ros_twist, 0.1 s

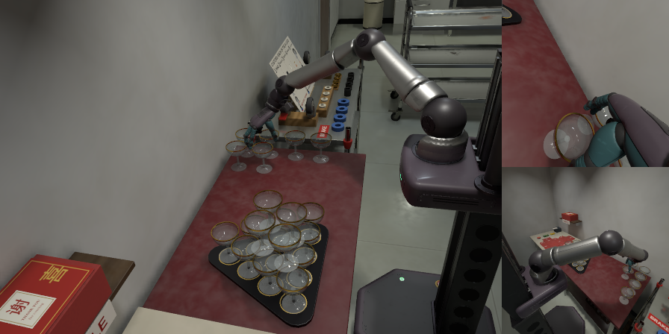R 658 -233 130, 0 0 -100, 83 56 0, 94, tips 15 -8 124, 24 101 126, 6 102 125, -10 40 67, -21 39 60. Base. Camera 242 1113 960, 28 -78 -56, -96 -27 -9

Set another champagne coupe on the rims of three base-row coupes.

twist: {linear: {x: 0.000, y: 0.001, z: -0.067}, angular: {x: 0.00, y: 0.00, z: 0.00}}
gripper: {position: 0.093}
thumb: {thumb_x: 0.000, thumb_y: 0.030, thumb_z: -0.002}
index: {index_x: 0.000, index_y: -0.030, index_z: 0.000}
middle: {middle_x: 0.005, middle_y: -0.030, middle_z: 0.000}
ring: {ring_x: 0.000, ring_y: 0.000, ring_z: 0.000}
little: {little_x: 0.000, little_y: 0.000, little_z: 0.000}
cmd_vel: {linear: {x: 0.000, y: 0.000}, angular: {z: 0.00}}
